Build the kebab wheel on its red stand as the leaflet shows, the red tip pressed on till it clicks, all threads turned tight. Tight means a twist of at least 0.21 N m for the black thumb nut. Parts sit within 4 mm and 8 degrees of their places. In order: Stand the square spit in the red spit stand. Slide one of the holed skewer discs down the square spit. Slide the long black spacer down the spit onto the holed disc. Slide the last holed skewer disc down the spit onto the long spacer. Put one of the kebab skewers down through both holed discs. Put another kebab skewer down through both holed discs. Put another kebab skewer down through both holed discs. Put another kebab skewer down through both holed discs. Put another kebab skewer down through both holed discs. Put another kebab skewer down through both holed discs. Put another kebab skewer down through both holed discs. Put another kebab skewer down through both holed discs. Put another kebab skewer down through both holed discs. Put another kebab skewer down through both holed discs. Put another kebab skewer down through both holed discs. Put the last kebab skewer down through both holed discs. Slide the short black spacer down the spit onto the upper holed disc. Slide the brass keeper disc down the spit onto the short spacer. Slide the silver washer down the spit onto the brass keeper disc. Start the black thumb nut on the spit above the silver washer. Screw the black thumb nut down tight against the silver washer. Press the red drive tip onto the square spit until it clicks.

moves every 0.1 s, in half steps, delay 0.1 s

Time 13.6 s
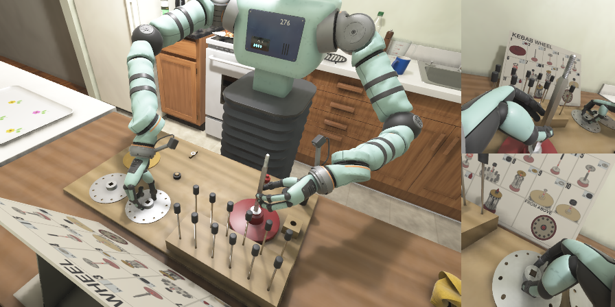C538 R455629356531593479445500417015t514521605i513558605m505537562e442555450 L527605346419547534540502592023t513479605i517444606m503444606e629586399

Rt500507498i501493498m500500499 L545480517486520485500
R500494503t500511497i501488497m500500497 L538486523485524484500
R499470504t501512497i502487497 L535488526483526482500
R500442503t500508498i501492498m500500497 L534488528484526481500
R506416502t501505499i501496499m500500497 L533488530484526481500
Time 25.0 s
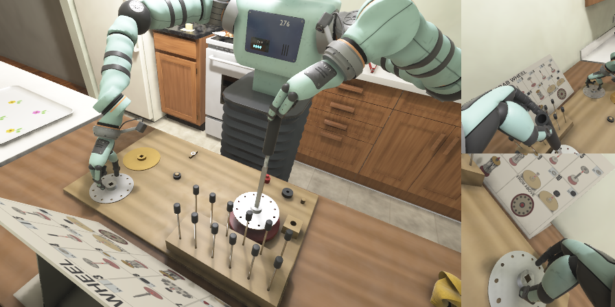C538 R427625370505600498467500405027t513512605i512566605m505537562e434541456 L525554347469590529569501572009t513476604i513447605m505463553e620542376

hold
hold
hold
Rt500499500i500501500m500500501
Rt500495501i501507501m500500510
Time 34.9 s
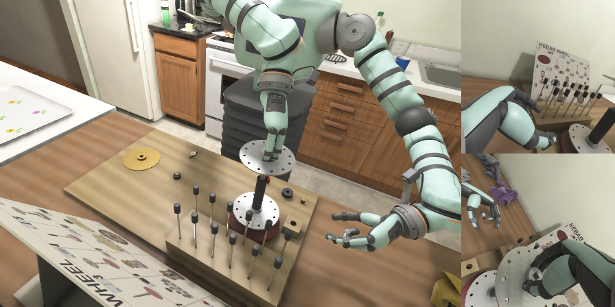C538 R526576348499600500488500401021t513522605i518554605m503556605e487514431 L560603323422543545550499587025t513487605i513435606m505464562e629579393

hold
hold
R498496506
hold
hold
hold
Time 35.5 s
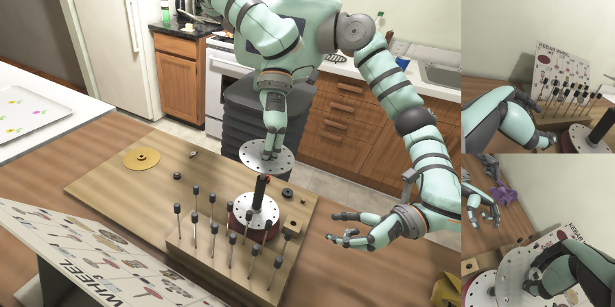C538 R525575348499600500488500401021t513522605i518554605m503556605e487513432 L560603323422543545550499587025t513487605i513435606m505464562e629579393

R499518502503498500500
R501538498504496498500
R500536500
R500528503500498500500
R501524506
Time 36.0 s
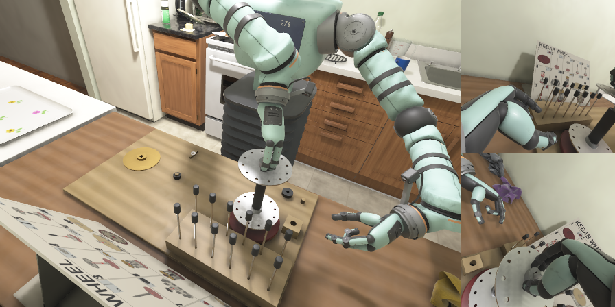C538 R526583347500600502490502401021t513522605i518554605m503556605e488518430 L560603323422543545550499587025t513487605i513435606m505464562e629579393

R498522506
R499524504
R499524504
R499514504
hold
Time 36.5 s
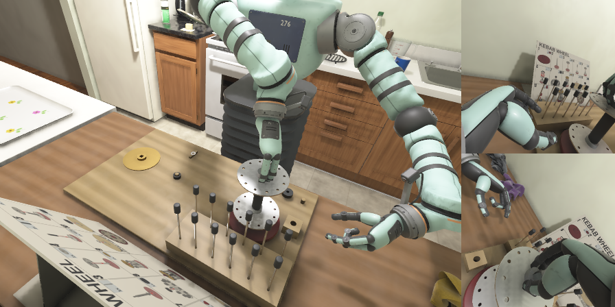C538 R526590347499600502490502400021t513522605i518554605m503556605e488522429 L560603323422543545550499587025t513487605i513435606m505464562e630579393

hold
L499496504
Li500499500
Lt500503501i500496501m500500504
Lt500510501i502488501m499498518
Rt499509498m501495498 Lt500517500i504482500m498481535
Lt500519498i505482498m498453537
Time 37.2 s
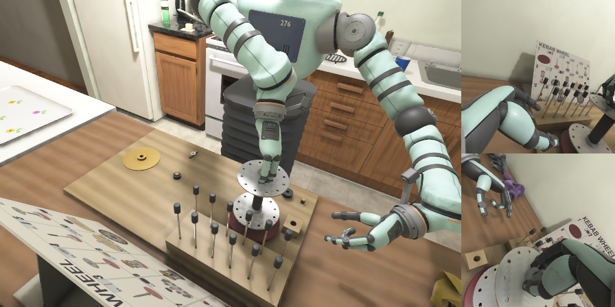C538 R526590347499600502490502400021t513522605i518554605m503556605e488523429 L560603323422543545550499587035t513493606i514426607m505464574e630579393

Lt500515498i503488498m499455524
Lm500469508
Lm500484500
hold
R498498503t500507499i499497500m500496499 L498494503498500499500t500497501i500502500m500502499
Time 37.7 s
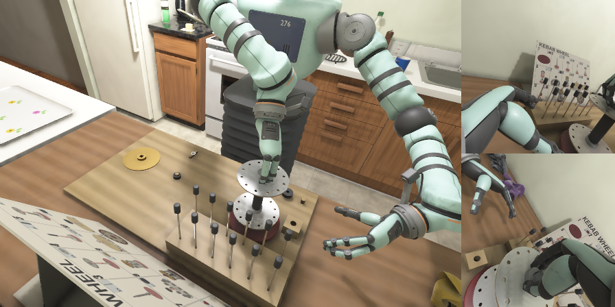C538 R526590347499600502490502400021t512522605i518554605m504556605e488523429 L560603323422543545550499587081t513510603i517413605m503413606e629579393

Rt500502500i500499500m500499500 L488486503495504494500t500492501i500508500m500511499
R499498504t500499500i500501500m500501500 L476476505488508486500t500486501i501511500m500512500
R499498504t500499500m500501500 L464464505482510481500t500486500m500512500
Rt500498500i500502500m500502500 L455458506478512479500t500489500i500509499m500512500
Rt500498500i500503500m500503500 L454456505477512478500t500488500i500512500m500512500
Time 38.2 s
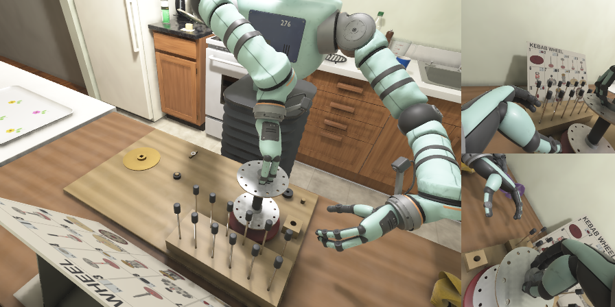C538 R526591347499600502490502400024t512520605i518555605m503558605e488523429 L554598324430556544555502584058t513496604i518425605m503426605e629575390

R499496504t500495500i500508500m500506500 L454456505475514476500t500486500i500512500m500512500
R499486504t500493500i500512500m500508500 L454458505476514475500t500488500i500512500m500511500
R496472505500500497500i500509500m500505500 L454462505478512476500t500491500i500505500m500505500
R482462507500504487500t501497500i500504500 L452468507478514476500t500497500i500505500m500504500
R467460510497508478500 L451472508475514476500t500497500i500503500
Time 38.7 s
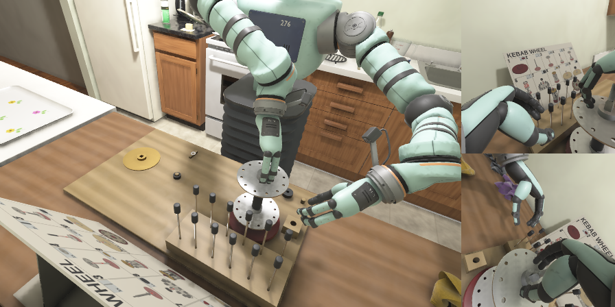C538 R525587347501600502490502401040t512513605i518566605m503566605e488521430 L542589324451579537566506575027t513480605i518440605m503442605e625566383

R456472512497508470500i500499500 L451476508475514476500t500498499i500503499
R449486514498510466500 L451482508478514476500t500499500i500502500
R449492514498510463500 L451488508478512476500t500497500i500502500m500501500
R450496513498510463500 L454492508477512478500t500494498i500504499m500502499
R450500513498510463500e422540524 L454494508477514478500t499500500i500499500m500499500
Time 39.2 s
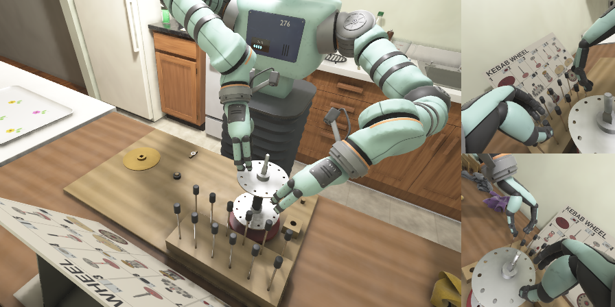C538 R514582350531595497482503402041t513513605i518566605m503566605e467519434 L529585325474594522576506564021t513477604i518444605m503444605e615559377

R452504514498512463500 L454498508476514475500t500502500i500498500m500499500
R451510515498512463500 L454500508476514475500i500498501
R451516515496510465500 L456502509478512479500
R450522513496510465500 L465516506482510484500
R452528514498510463500 L478528506488506489500
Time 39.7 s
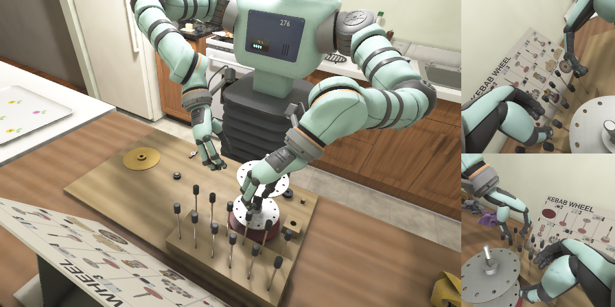C538 R500586353563577489472508404041t513513605i518566605m503566605e445533444 L517588326498600502585501553022t513478604i518443605m503443605e601556374

R454532515498510463500 L491524506
R455536513496510465500 L498516503498500499500
R455538513498510466500 L500508503
R458536513498510466500
R463530512497510470500
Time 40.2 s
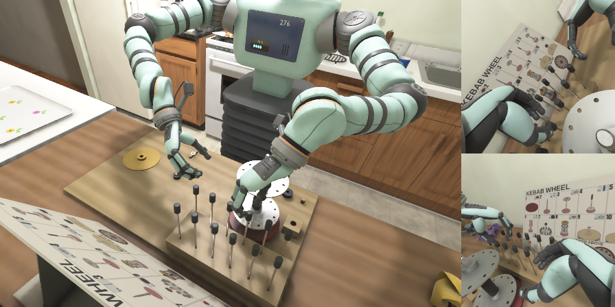C538 R489594355582555481468515407041t513513605i518566605m503566605e437549453 L516592326500600500586500552022t513478604i518444605m503443605e599557374

R474520511497508480500
R488510506498504489500
hold
hold
hold
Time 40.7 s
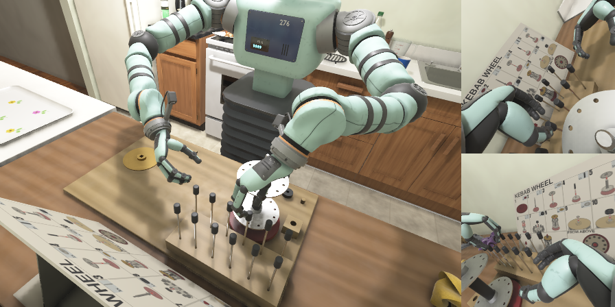C538 R485598357587543476466518408041t513513605i518566605m503566605e436562459 L516592326500600500586500552022t513478604i518444605m503443605e599557374

R502496504
hold
L500502503t500496500i500505500m500504500
L502514504
L502520504i500506499m500505500
L502516501t500497500i500506499m500505500
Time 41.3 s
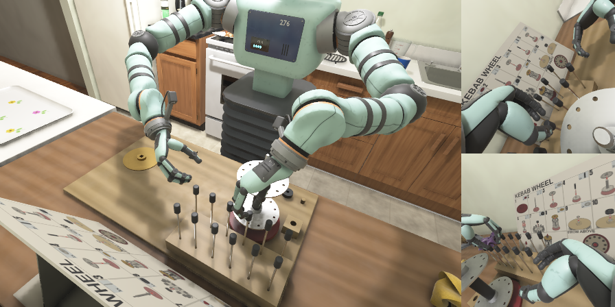C538 R485598357587543476466518408041t513513605i518566605m503566605e436562459 L516594326500600500586500552016t513475604i518447606m503446605e599558375

L502510501t500497500i500505500m500505500
Lm500505500
Lt500497500i500504500m500505500
Lt500502500i500505500m500499500
Lt499500500i500503500m500501499
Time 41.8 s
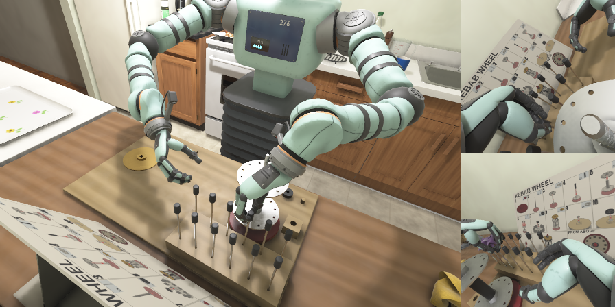C538 R485598357587543476466518408041t513513605i518566605m503566605e436562459 L516597326500600500586500552007t513473604i518453605m503452606e599560375

Lt500497499i500500499m500502499
Lt500495499
hold
L499486504i500501500
L499466504
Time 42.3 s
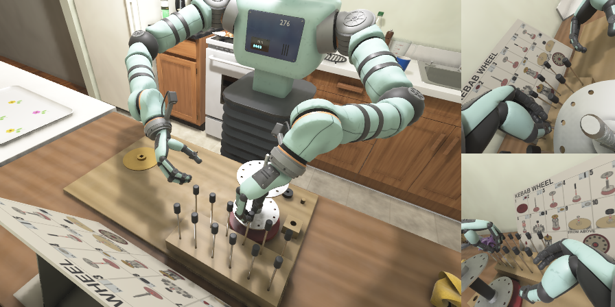C538 R485598357587543476466518408041t513513605i518566605m503566605e436562459 L516597326500600500586500552006t513472604i518455605m503452605e599560375

L500442503
L500424503
L500414503
L500408503
L500408503
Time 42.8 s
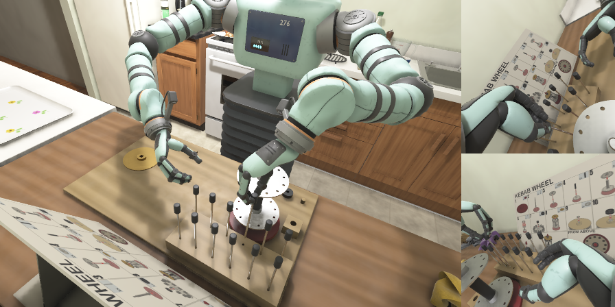C538 R485598357587543476466518408041t513513605i518566605m503566605e436562459 L516582326500600500586500552006t513472604i518456605m503452606e599552373

L500408503
L507404508500496500500
L514396515500492500500
L527410528500482500500
L544442541500470500500
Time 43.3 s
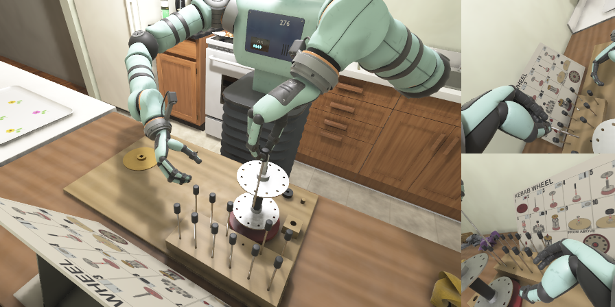C538 R485598357587543476466518408041t513513605i518566605m503566605e436562459 L518556327500600500584500554006t513472604i518456605m503452606e598538372

L550474553500464500500
L547494558500462500500
L534504561502462501500
L521506566503462500500
L508506569501460498500
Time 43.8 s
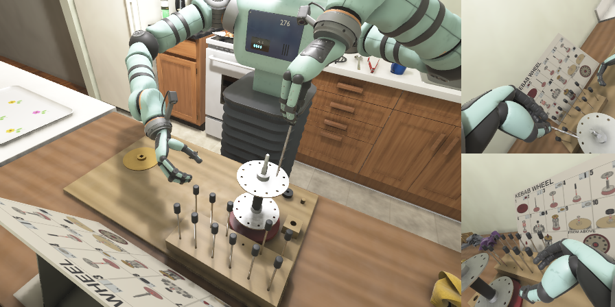C538 R485598357587543476466518408041t513513605i518566605m503566605e436562459 L529549341499600499562501578006t513472604i518456605m503452606e613530374

L497508573501462498500
L494514568501468498500
L495526549503476500500
L498528529502486501500
L500518513
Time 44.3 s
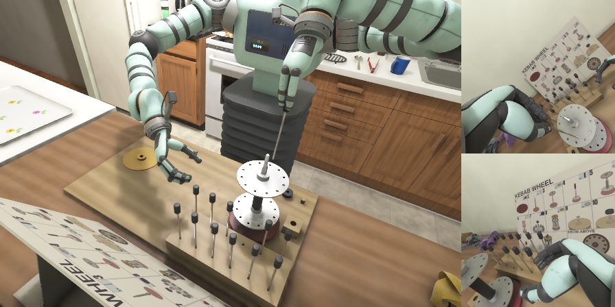C538 R485598357587543476466518408041t513513605i518566605m503566605e436562459 L530553357500600499535500594006t513472604i518456605m503452606e612522375

L500508503
hold
L500496503
hold
hold
L495500504498500496500
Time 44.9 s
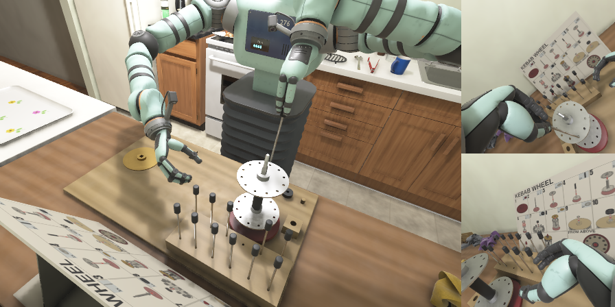C538 R485598357587543476466518408041t513513605i518566605m503566605e436562459 L530556358500600500533500595006t513472604i518456605m503452606e612523375

L490504503496500492500
L492510501
L496514502
L500510503t499498500m501503499
hold
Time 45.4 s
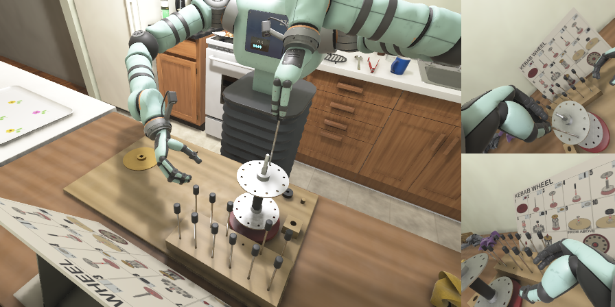C538 R485598357587543476466518408041t513513605i518566605m503566605e436562459 L528559358503600498533501595006t513472604i518456605m503452606e609524374

hold
hold
L502526501
L501558498501500498500
L501580498e499554494
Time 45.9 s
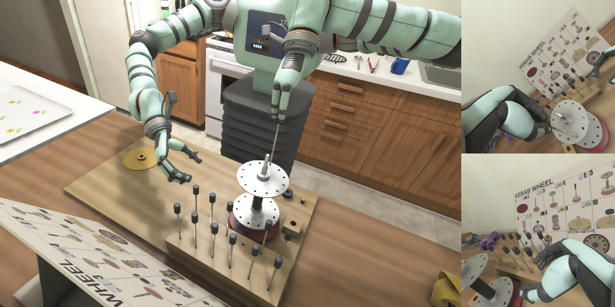C538 R485598357587543476466518408041t513513605i518566605m503566605e436562459 L529562358503600498533501595006t513473605i518456605m504452606e609526374

L503586500e498560496
L502576501e501554498
L500558503e503542500
L501532506
hold
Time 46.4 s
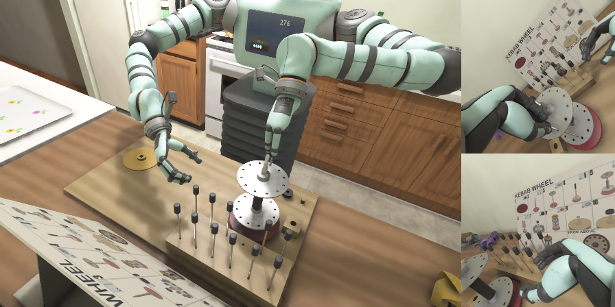C538 R485598356587543476466518408041t513513605i518566605m503566605e436562459 L529583357504600499533500595006t513473605i518456605m504452606e610539373

Lt500497499i500499500
hold
hold
L500498500504500501500
L500498500507500500500
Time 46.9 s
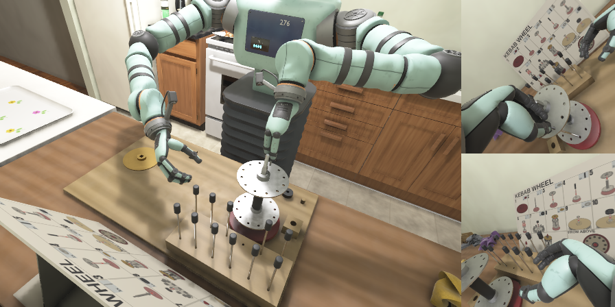C538 R485598357587543476466518408041t513513605i518566605m503566605e436562459 L529584358504600499533500595006t513472605i518455605m504452606e610540373

L502498501
hold
hold
L501498506497500500500
L501502506494500501500
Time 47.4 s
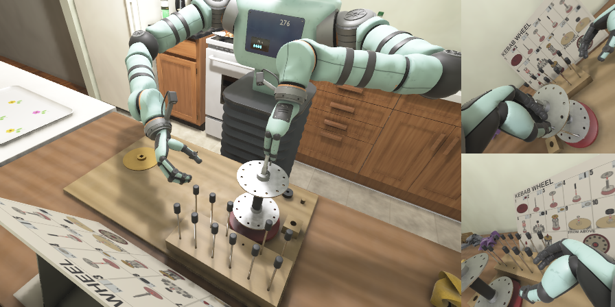C538 R485598357587543476466518408041t513513605i518566605m503566605e436562459 L529585358504600502533497594006t513472605i518455605m504452606e610540373

L500514503496500499500
L500524503
L500516503
hold
hold
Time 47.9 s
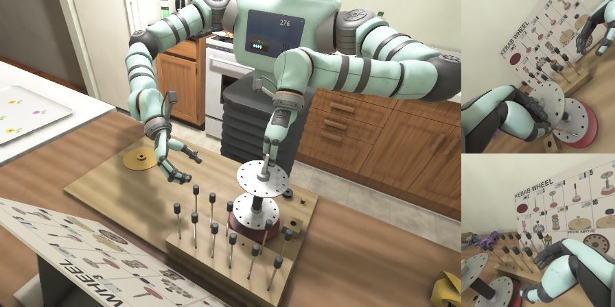C538 R485598357587543476466518408041t513513605i518566605m503566605e436562459 L529589358504600499533499595006t513472605i518455605m504452606e610542373

L500496503
Lt501498500i500501500m500502499
Lt500499500m500501500
L500498503t500501500i500499500m500499500
Li500498500m500498500
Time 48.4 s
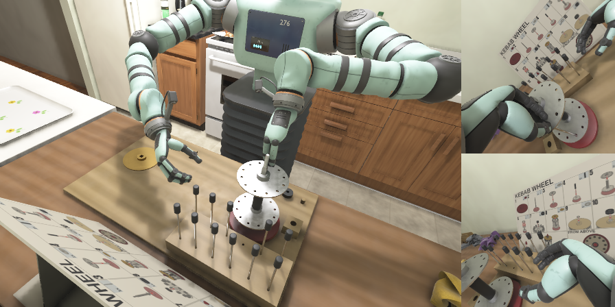C538 R485598357587543476466518408041t513513605i518566605m503566605e436562459 L529589358504600499533499595007t514473605i518455605m504452606e610542373

L500498503t500502500i500497500m500498500
Lt500503500i500497500m500497500
L500494503t500506500i500492500m500493500
L500478503t499504499i500491500
L500456500
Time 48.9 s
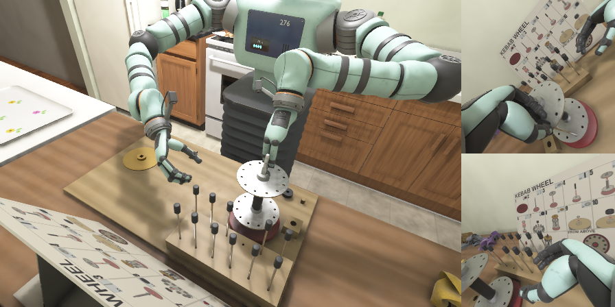C538 R485598357587543476466518408041t513513605i518566605m503566605e436562459 L529589358504600500533499595015t513476605i518451605m504448606e610542373

L496430495t499500500m500498499
L488414486
L466436462499498502500
L449474439500498503500
L443516429500500503500
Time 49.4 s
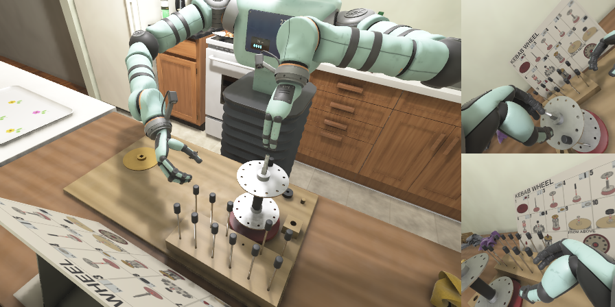C538 R485598357587543476466518408041t513513605i518566605m503566605e436562459 L525573353503600499532500595022t512478605i518444605m504443605e606534373

L443542429499500504500
L446554432
L450556437498500503500
L464554458
L481548478498500503500
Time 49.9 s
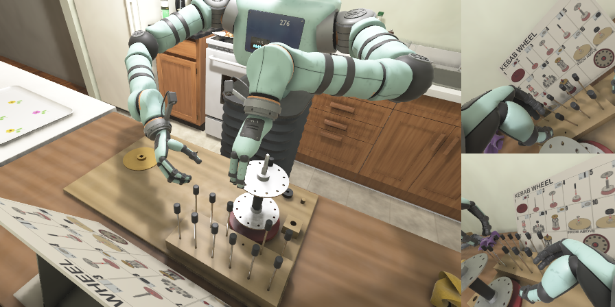C538 R485598356587543476466518408041t513513605i518566605m503566605e436562459 L510583334501600501532499595022t512478605i518443605m504443605e590543372

L493536492
L500522500
L503510502
hold
hold
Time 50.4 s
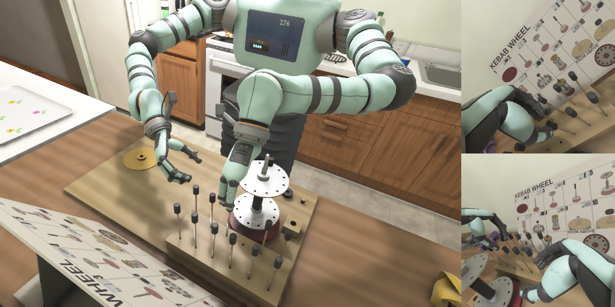C538 R485598357587543476466518408041t513513605i518566605m503566605e436562459 L507592331500600500532500595022t512478605i518443605m504443605e587548373

hold
L500508503t500494500i500504500m500504500
L500520503497502500500
L500520503t500494500i500504500m500504500
L500514503t500495500i500504500m500504500
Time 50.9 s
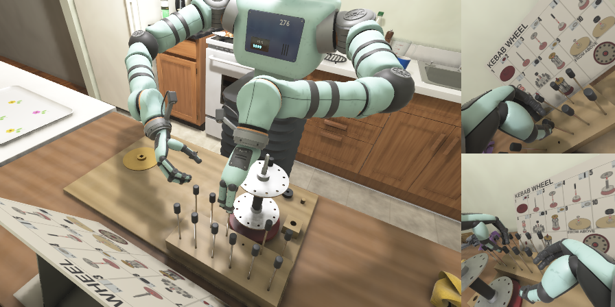C538 R485598357587543476466518408041t513513605i518566605m503566605e436562459 L507595331500600499532501595014t513473605i518447605m504446605e587550373

L502506501t500495500i500504500m500504500
Lt500495500i500504500m500505500
Lt500500499i500505500m499500500
Lt500496498i500501499m500500499
L500498503
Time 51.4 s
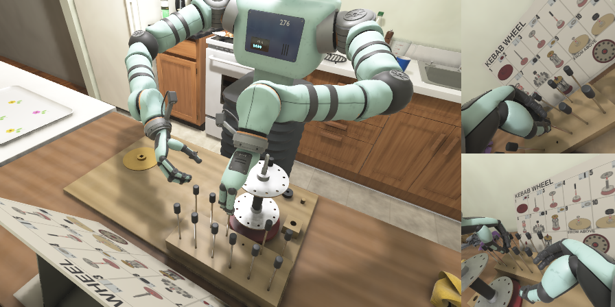C538 R485598357587543476466518408041t513513605i518566605m503566605e436562459 L507597331500600499533501595008t513471605i518451606m503449605e587551373

L500494503t500495499m500502500
L500476503i499502500
L502454504
L502432504
L500416503
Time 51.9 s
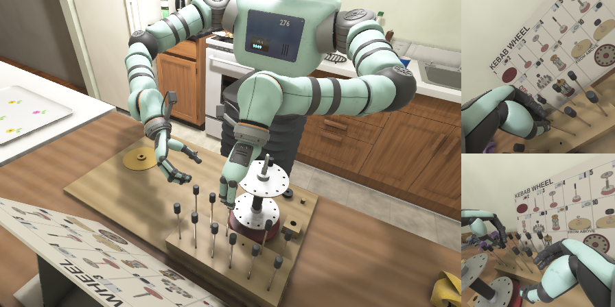C538 R485598357587543476466518408041t513513605i518566605m503566605e436562459 L507591331500600499532501595007t513469604i517451605m503449606e588549373

L500408503
L502406504
L511404508500498500500
L525406514500496500500
L540414523502492501500
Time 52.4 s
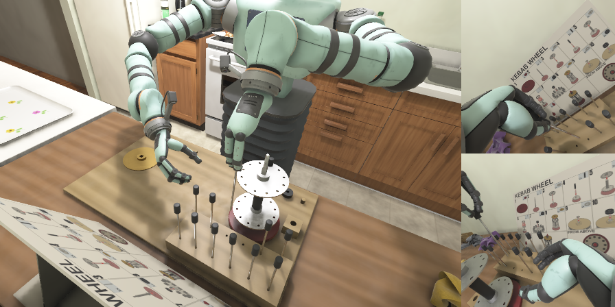C538 R485598357587543476466518408041t513513605i518566605m503566605e436562459 L508566332499600499532501595007t513469605i517451605m503449606e588537372

L553428530502488501500
L548462526500490500500
L536492519501494498500
L518506509
L505508504
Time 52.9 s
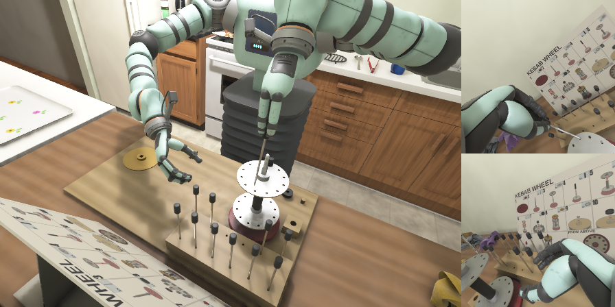C538 R485598357587543476466518408041t513513605i518566605m503566605e436562459 L519555337499600499525501597007t513469605i517451605m503449606e597528372

hold
hold
hold
hold
hold
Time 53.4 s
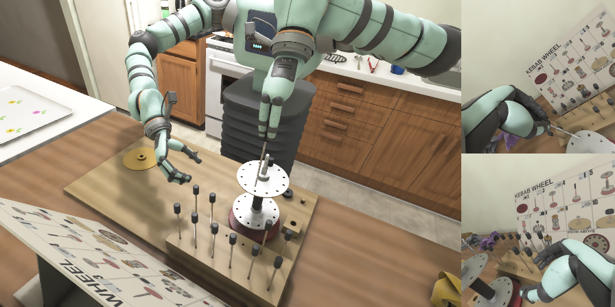C538 R485598357587543476466518408041t513513605i518566605m503566605e436562459 L519556337499600500524500597007t513469605i517451605m503449606e598529372

L499500504496498499500
L498506506491500498500
L498512506491500498500
L499514504
L500508503500500500500
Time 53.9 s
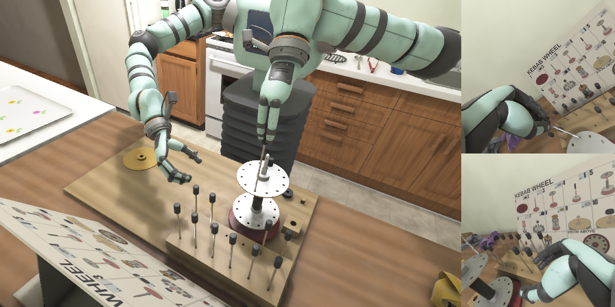C538 R485598357587543476466518408041t513513605i518566605m503566605e436562459 L519559338500600495524505597007t513469605i517451605m503449606e598530372

hold
hold
hold
L500528503
L500560503
L499578502
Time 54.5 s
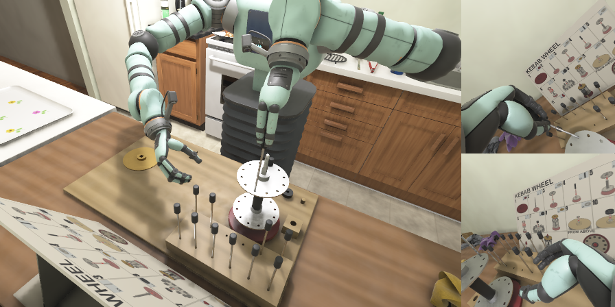C538 R485598357587543476466518408041t513513605i518566605m503566605e436562459 L519562338500600495524505597007t513469605i517451605m503449606e598532372

L499584502
L502576501
L500560503
L499532504
hold
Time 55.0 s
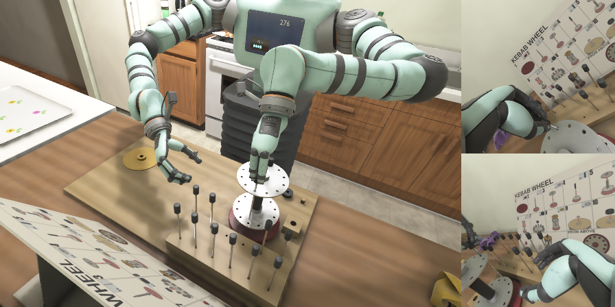C538 R485598357587543476466518408041t513513605i518566605m503566605e436562459 L519583337500600495524504597007t513469605i517451605m503449606e599543372

hold
hold
L502498501498500499500
L500502503
L502512504498500499500
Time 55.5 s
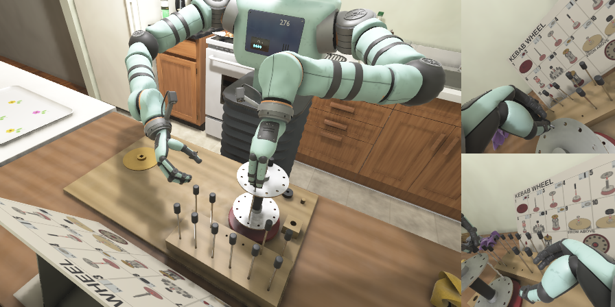C538 R485598357587543476466518408041t513513605i518566605m503566605e436562459 L519585338501600495524505597007t513469605i517451605m503449606e599544372

L502522504
L500516503
hold
hold
L500496503
Lt500498500i500501500
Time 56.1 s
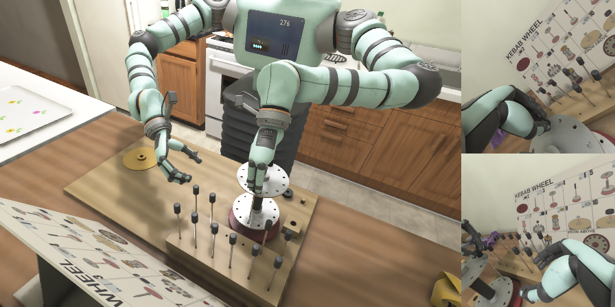C538 R485598357587543476466518408041t513513605i518566605m503566605e436562459 L519589338501600494524505597007t513469605i517451605m503449606e599546372

Lt500499500m500501500
L502498501t500501500i500499500m500499500
Lm500498500
L500498503t500502500i500498500m500498500
Lt500503500i500497500m500497500
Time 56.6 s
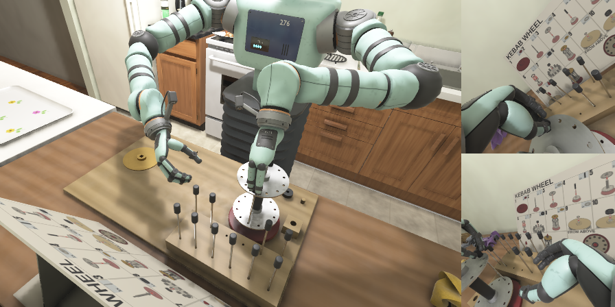C538 R485598357587543476466518408041t513513605i518566605m503566605e436562459 L519589337501600494524505597009t512470605i517450606m503448606e599546372

L500494503t500506500i500494500m500495500
L500484503t500506500
L496474502
L470472500503506500500
L442478497506514499500m500500499
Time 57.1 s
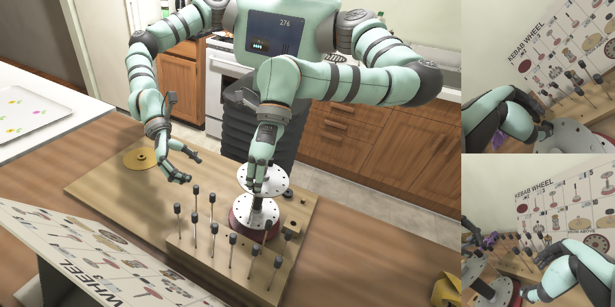C538 R485598357587543476466518408041t513513605i518566605m503566605e436562459 L518586337501600495525505597021t512477605i517444606m503443606e599545372

L421494495506520502500
L414512495506520502500
L435524496504516501500
L463532500502510501500
L486528502
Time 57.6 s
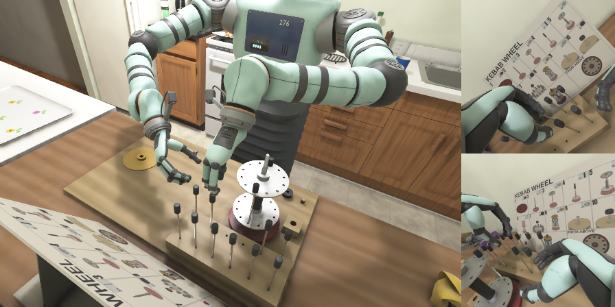C538 R484599357587543476466518408041t513513605i518566605m503566605e436562459 L499588336501600500540499592022t512477605i518443606m503443605e582547373

L500518503
L503508502
hold
hold
hold
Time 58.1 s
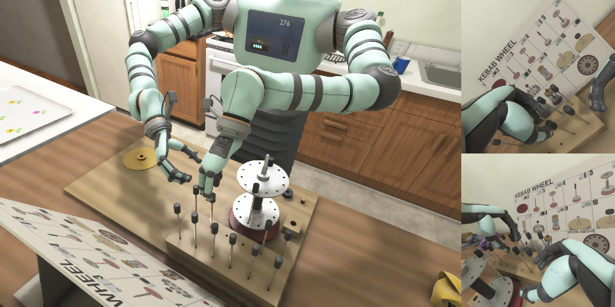C538 R485598357587543476466518408041t513513605i518566605m503566605e436562459 L498592336500600500540500592022t512477605i518443606m503443605e581550374

L500508503t500494500i500506500m500505500
L502520504499500502500
L503520502t500494500i500507500m500505500
L502514501t500494499i500507499m500505500
L500506503t500494499i500507499m500505500
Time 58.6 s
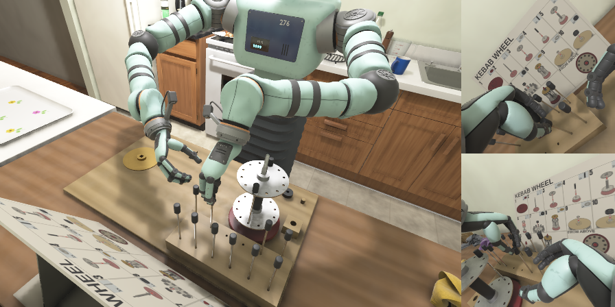C538 R485598357587543476466518408041t513513605i518566605m503566605e436562459 L498596336500600500540500592010t512472605i518450606m503448605e581552374

Lt500496500i500506500m500503500
Lt500498500i500501500m501501500
Lt500497499i500500499m501501499
hold
L502494501m500502499
